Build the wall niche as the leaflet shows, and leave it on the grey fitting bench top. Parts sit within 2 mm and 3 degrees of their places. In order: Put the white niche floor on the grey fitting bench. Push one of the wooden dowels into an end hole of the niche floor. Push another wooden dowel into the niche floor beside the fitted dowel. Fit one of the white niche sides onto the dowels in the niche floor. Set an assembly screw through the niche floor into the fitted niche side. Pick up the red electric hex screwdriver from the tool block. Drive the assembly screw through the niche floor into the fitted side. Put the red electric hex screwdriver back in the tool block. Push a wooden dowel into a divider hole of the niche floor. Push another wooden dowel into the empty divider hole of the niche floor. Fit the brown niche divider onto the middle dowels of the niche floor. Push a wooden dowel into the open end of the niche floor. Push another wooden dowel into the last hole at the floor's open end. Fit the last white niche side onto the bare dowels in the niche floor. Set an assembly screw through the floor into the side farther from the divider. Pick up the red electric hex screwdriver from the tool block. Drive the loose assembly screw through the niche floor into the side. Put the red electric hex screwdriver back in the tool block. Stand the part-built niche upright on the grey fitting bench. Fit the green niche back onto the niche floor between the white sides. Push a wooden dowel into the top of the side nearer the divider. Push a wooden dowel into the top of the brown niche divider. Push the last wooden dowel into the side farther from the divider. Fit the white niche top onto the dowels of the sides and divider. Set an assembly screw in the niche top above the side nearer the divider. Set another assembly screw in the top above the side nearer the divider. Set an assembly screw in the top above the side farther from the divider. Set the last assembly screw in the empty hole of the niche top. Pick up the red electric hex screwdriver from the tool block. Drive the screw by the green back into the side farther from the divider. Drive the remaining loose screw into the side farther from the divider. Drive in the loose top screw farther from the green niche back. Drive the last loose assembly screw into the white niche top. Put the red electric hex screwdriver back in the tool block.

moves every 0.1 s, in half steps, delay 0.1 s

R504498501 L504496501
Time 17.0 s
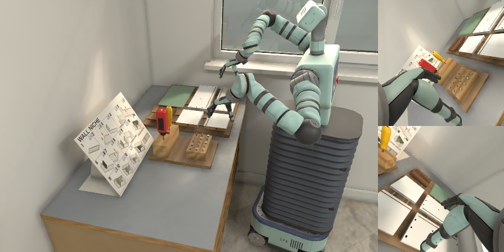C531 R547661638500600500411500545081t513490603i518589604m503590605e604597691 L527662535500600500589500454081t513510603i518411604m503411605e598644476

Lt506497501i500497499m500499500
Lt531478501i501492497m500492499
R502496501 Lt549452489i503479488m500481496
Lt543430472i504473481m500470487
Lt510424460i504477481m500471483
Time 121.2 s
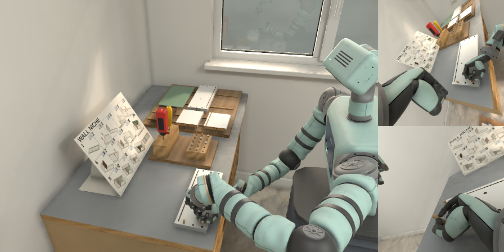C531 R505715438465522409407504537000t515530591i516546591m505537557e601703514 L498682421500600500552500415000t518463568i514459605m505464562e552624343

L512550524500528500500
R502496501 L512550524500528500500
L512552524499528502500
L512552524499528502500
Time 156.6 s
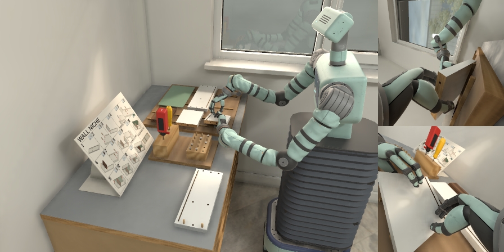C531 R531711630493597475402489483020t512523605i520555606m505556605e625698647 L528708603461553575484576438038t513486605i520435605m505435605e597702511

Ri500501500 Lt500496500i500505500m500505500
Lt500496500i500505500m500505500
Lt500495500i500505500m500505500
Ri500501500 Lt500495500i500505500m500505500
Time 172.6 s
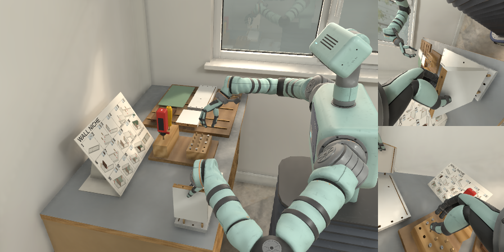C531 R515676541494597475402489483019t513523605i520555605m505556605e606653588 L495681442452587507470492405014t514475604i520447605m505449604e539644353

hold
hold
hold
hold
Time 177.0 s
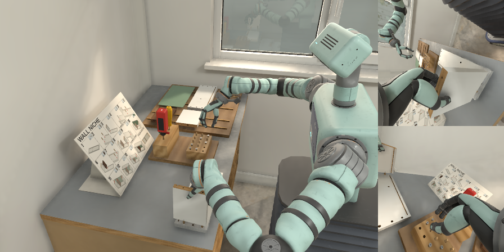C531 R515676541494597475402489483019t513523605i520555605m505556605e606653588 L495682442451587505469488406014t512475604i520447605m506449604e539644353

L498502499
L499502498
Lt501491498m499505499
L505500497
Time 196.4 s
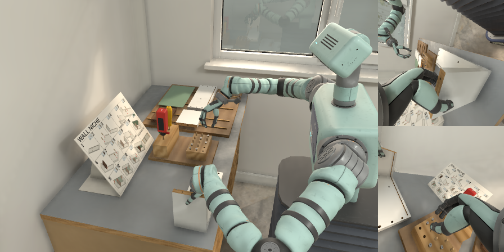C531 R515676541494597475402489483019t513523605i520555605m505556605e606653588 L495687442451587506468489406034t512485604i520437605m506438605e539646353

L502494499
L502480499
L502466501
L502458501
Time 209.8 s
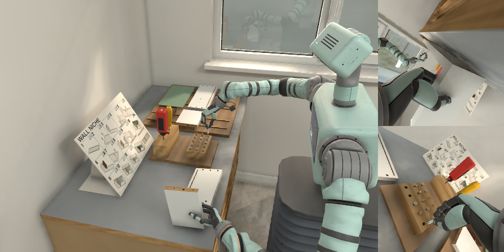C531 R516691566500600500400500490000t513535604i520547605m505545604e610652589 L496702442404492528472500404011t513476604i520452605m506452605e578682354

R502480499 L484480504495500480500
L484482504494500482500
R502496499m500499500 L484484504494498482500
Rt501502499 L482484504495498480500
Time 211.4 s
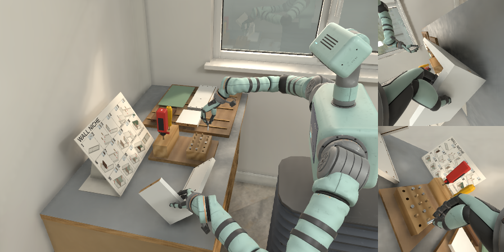C531 R516687566500600500400501490000t513533605i520547606m505545605e610650590 L479696447419553524472500404011t512476604i520452605m506452605e551669357

L480496505493500480500
L480496505492500481500
L482498504492500481500
L482500504495500480500
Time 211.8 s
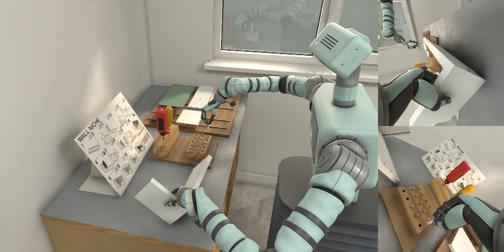C531 R516687566500600500400500490000t513533605i520547606m505545605e610650590 L475696448428566521472500404011t512476604i520452605m506452605e543663360

L480502505495500480500
L480504505493500480500
L481504503493500480500
L481508503493498480500
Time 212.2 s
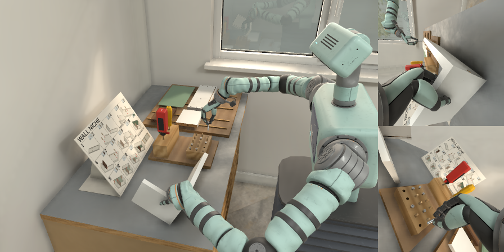C531 R516687566500600500400500490000t513533605i520547606m505545605e610650590 L470697450439577518472500404011t511476604i520452604m506452605e536659365

L482510504492498481500
L482506504494500482500
L484506504494500482500
L485510502494500482500
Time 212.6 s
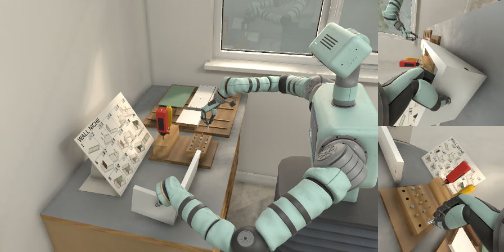C531 R516687566501600500400501490000t513533605i520547606m505545605e610650590 L466700451452586514473500404011t512476604i520452604m506452605e531657372

L489510503493502486500
L493506502496502491500
L498500501499500496500
hold
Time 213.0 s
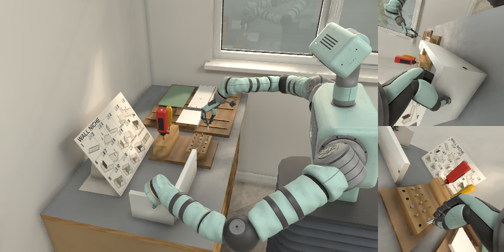C531 R516687566500600500400500490000t513533605i520547606m505545605e610650590 L463702451462592511472500404011t512476604i520452604m506452605e527655379

L501500498
hold
hold
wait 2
R501490498506496502500 Lt506459476
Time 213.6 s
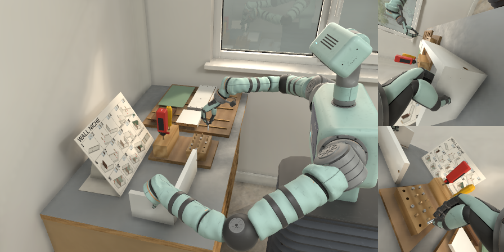C531 R516687566500600500400500490000t513533605i520547606m505545605e610650590 L463702452463592511473500404011t512476604i520452604m506452605e527655379

R501484496512490503500
R502480494517484507500
R501478490521482508500
R499478473523480506500
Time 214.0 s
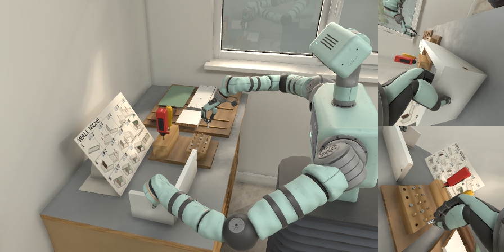C531 R516684566496599510402498481000t513533605i520547606m505545605e610649591 L463702452463592511473500404011t512476604i520452604m506452605e527655379

R495482457525478507500
R493490440525478509500
R490496427525478509500
R489498423525478507500
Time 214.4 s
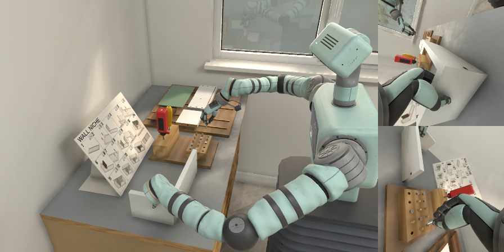C531 R515682556488595527406498465000t513533605i520547606m505545605e606649590 L463702452463592511473500404011t512476604i520452604m506452605e527655379

R489498423525478507500
R489500423523478508500
R489500423523478508500
R490498421525478509500
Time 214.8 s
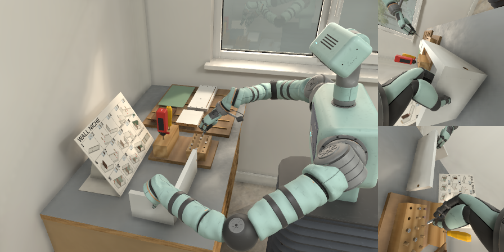C531 R512682539476588542414501450000t513533605i520547606m505546605e595655584 L463702452463592511473500404011t512476604i520452604m506452605e527655379

R489498423525478507500
R491498423525478507500
R491500423525478509500
R491500425523478508500
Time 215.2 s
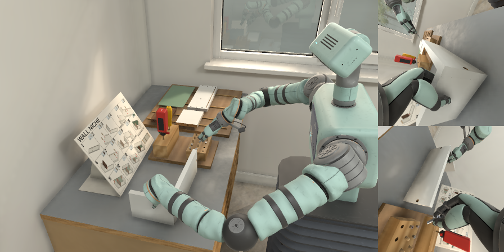C531 R509682523463576553423507436000t513533605i520547606m505546605e583659576 L463702452463592511473500404011t512476604i520452604m506452605e527655379

R491500425523478506500
R491500425525478507500
R489500425525478509500
R491500425525478509500
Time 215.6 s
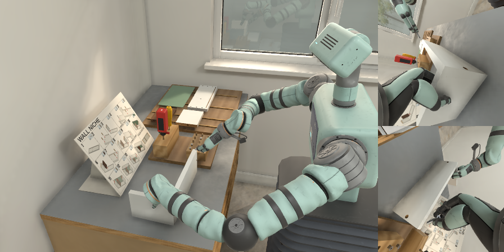C531 R506682506450563559434517427000t513533605i520547606m505546605e572662564 L463702452463592511473500404011t512476604i520452604m506452605e527655379

R491500425525478509500
R490500427525476509500
R490500427523476506500
R491498425523478506500
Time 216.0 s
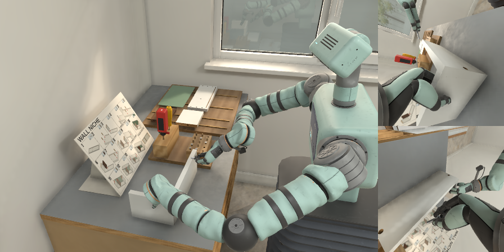C531 R503682489436548560446528420000t513533605i520547606m505546605e564663552 L463702451463592511473500404011t512476604i520452604m506452605e527655379

R490498427525478509500
R490500427525478509500
R492500428523478506500e469476446
R492500430523476506500e471470447
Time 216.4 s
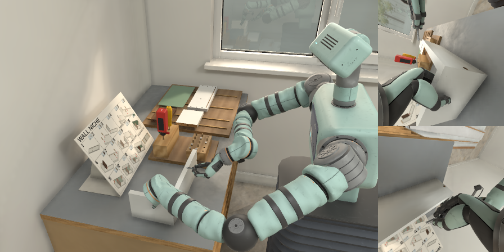C531 R500682473424532556457541419000t513533605i520547606m505546605e556661539 L463702451463592511473500404011t512476604i520452604m506452605e527655379

R489500431525476507500e475472444
R490500429525478509500e478474441
R492502430523478508500
R491508431523476506500
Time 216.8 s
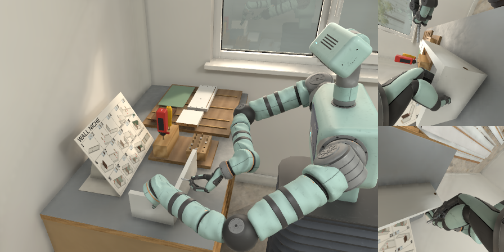C531 R497682456413517547468554422000t513533605i520547606m505546605e551655526 L463702451463592511473500404011t512476604i520452604m506452605e527655379

R492518438523478506500
R494546453521480506500
R496572468519482505500
R500580485514486504500
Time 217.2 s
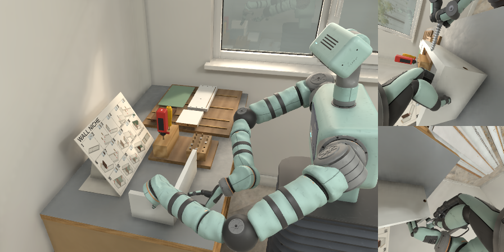C531 R494690443406505535477566429000t513533605i520547606m505546605e549652514 L463702451463592511473500404011t512476604i520452604m506452605e527655379

R502576499508490502500e521540489
R503556503504494501500e523546498
R503536503504496501500e521536499
R503518503e510520501
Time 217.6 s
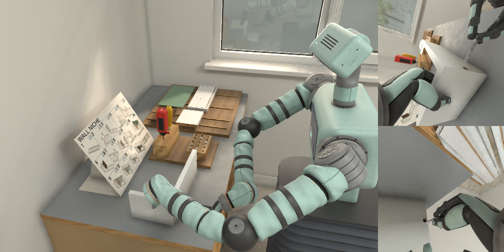C531 R494705442404501529480570432000t513533605i520547606m505546605e554660510 L463702451463592511473500404011t512476604i520452604m506452605e527655379

Re502506501
hold
hold
hold
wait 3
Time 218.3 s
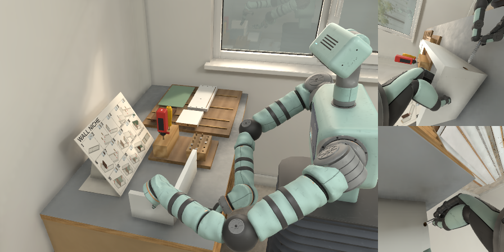C531 R494706442404501528480571432000t513533605i520547606m505546605e555663510 L463702451463592511473500404011t513476604i520452605m506452605e526655379

Lt507459475
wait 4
R501496502
hold
hold
R501496502
R499496504500502500500
R497496503
R495494503500502500500
hold
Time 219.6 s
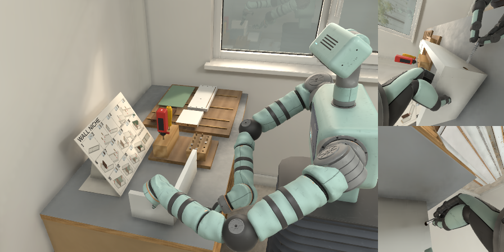C531 R493706443404501529480571432000t513533605i520547606m505546605e555662510 L463702451463592511473500404011t513476604i520452605m506452605e526655379

hold
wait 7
R500498500
R496500499
R492500500
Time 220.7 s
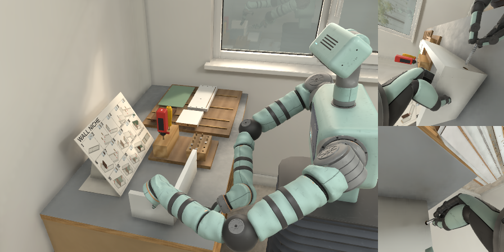C531 R493706443405501530479571432000t513533605i520547606m505546605e555662510 L463702451463592511473500404011t513476604i520452605m506452605e526655379

R491498502
R491498502
R488498505
R486496507
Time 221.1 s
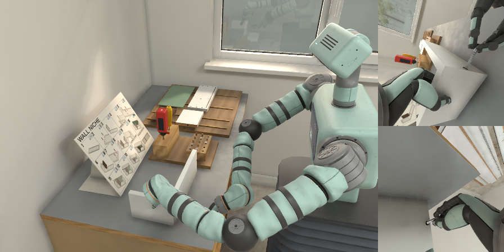C531 R490706442405501530479571432000t513533605i520547606m505546605e555662509 L463702451463592511473500404011t513476604i520452605m506452605e526655379

R484496506
R484496506
R488496507
R495498505
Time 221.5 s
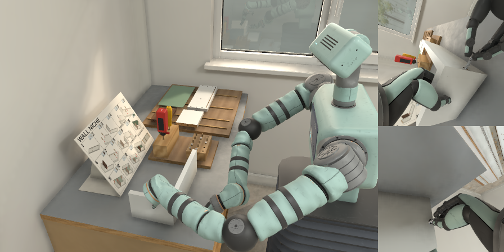C531 R487706443405501530479571432000t513533605i520547606m505546605e554660509 L463702451463592511473500404011t513476604i520452605m506452605e526655379

R499498502
hold
hold
Rt500499500i500501500m500502501
Rt500493500i500507500m500508501
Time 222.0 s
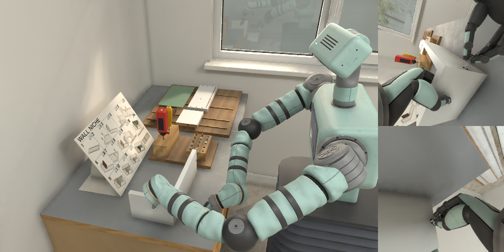C531 R486706444405501530479571432000t513533605i520547606m505546605e554660509 L463702451463592511473500404011t513476604i520452605m506452605e526655379

Rt500486500i501513500m500514501
Rt500485500i500514500m500514500
hold
hold
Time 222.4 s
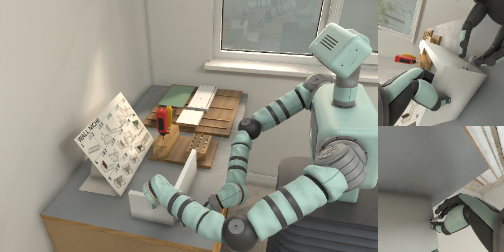C531 R486706444405501530479571432022t513523605i521558606m505558605e554660509 L463702451463592511473500404011t513476604i520452605m506452605e526655379

hold
hold
Rt500499500
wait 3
R507500498
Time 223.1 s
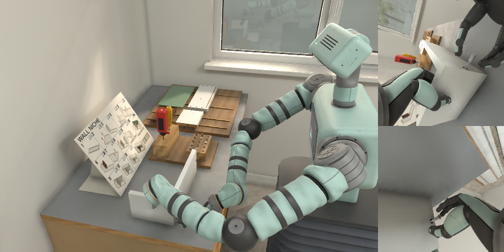C531 R486706444405501530479571432033t512517605i520562606m505562605e554660509 L463702451463592511473500404011t513476604i520452605m506452605e526655379

R514504493
R522502493
R529498493
R529496493
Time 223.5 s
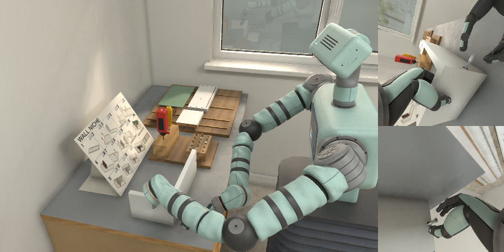C531 R489707442405501530479571432033t512517605i520562606m505562605e555661508 L463702451463592511473500404011t513476604i520452605m506452605e526655379

R522496495
R513496497
hold
hold
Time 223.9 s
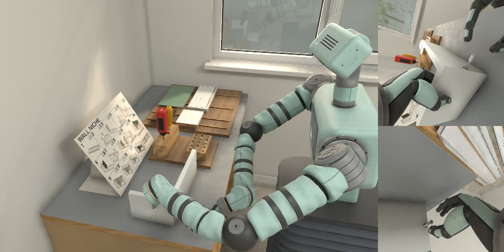C531 R493707441405501530479571432033t512517605i520562606m505562605e556663508 L463702451463592511473500404011t513476604i520452605m506452605e526655379

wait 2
R502474501t500495500i500504500m500505500
R502450501498500499500t500490500i500510500m500511500e487478511
R501426502t500485500i500514500m500515500e481468518
R501408502496500499500e480466520
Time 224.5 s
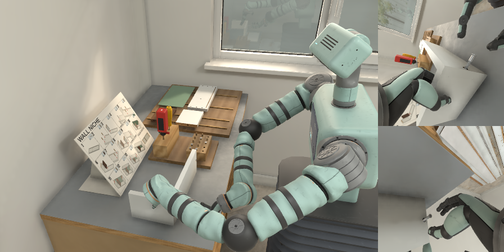C531 R493702441405501530480570432041t512513605i520566606m505566605e554661510 L463702451463592511473500404011t513476604i520452605m506452605e526655379

R501398502496500501500e480464520
R502394501496500501500
R502392501496500499500
R501392502496500499500
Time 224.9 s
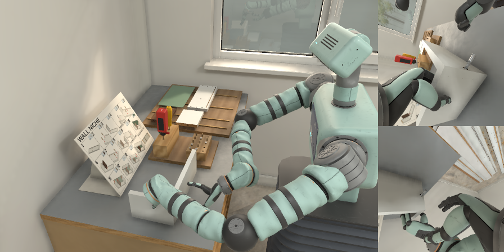C531 R493681441404503529481569430063t512501605i520577606m505577605e550653514 L463702451463592511473500404011t513476604i520452605m506452605e527655379

R501392502496500501500
R500394508496500501500e485454509
R498404531492498500500
R495420557486498498500
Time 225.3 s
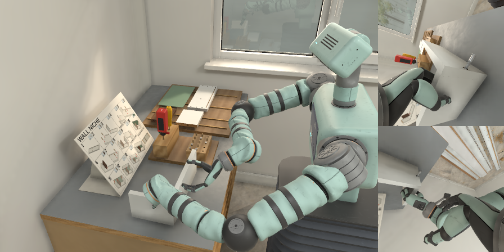C531 R493658442404505529482567428064t512501605i520577606m505578605e547644516 L463702451463592511473500404011t513476604i520452605m506452605e527655379

R491450582484498498500
R488478600482498497500
R489492607483498495500
R489496605483496495500
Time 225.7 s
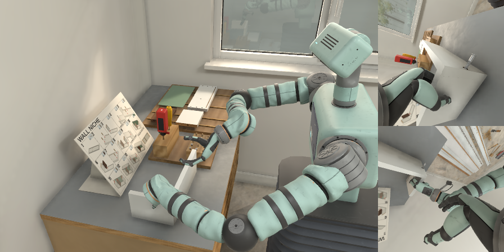C531 R490646458404510525485558420064t512501605i520577606m505578605e547641534 L463702451463592511473500404011t513476604i520452605m506452605e527655379

R489498605480496497500
R489496607480498497500
R489496607483498495500
R489496605483496495500
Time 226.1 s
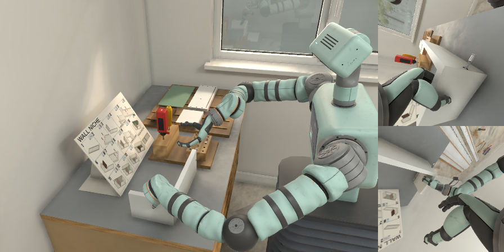C531 R487646482404517521489546412064t512501605i520577606m505578605e557643558 L463702451463592511473500404011t513476604i520452605m506452605e527655379

R489496605483496495500
R489496607483498495500
R487498604483498495500
R487498604481496495500
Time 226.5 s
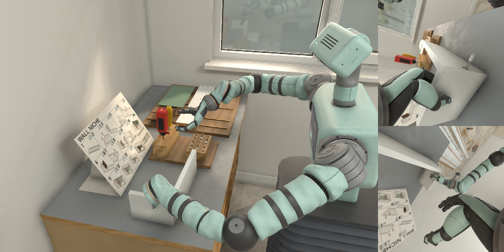C531 R484646505404524515493534406064t512501605i520577606m505578605e572640575 L463702451463592511473500404011t513476604i520452605m506452605e527655379

R489496605481496495500
R489496605483496495500e547472533
R487496604482498497500e538492522
R487498604482498497500e528520511
